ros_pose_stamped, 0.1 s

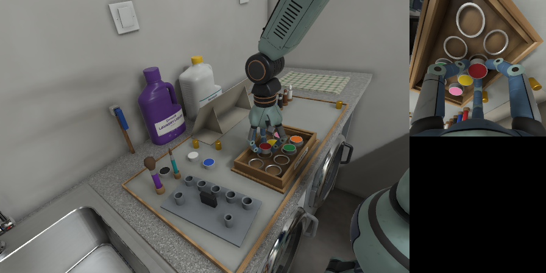R 354 -23 56, -1 0 -100, 99 11 -1, 33, tips 0 -25 146, 21 12 146, -21 12 146. Base. Camera 96 469 475, 61 -58 -55, -75 -65 -15
pose: {position: {x: 0.3536, y: -0.0231, z: 0.0562}, orientation: {x: -0.668, y: -0.744, z: 0.005, w: 0.003}}
gripper: {position: 0.0329}
thumb: {thumb_x: 0.0000, thumb_y: -0.0250, thumb_z: 0.1461}
index: {index_x: 0.0211, index_y: 0.0122, index_z: 0.1461}
middle: {middle_x: -0.0205, middle_y: 0.0122, middle_z: 0.1465}
base: {forward: 0.0000, left: 0.0000, turn_left: 0.000}

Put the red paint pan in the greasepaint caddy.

pose: {position: {x: 0.3545, y: -0.0227, z: 0.0512}, orientation: {x: -0.668, y: -0.744, z: 0.005, w: 0.003}}
gripper: {position: 0.0184}
thumb: {thumb_x: 0.0000, thumb_y: -0.0166, thumb_z: 0.1430}
index: {index_x: 0.0107, index_y: 0.0067, index_z: 0.1417}
middle: {middle_x: -0.0104, middle_y: 0.0061, middle_z: 0.1423}
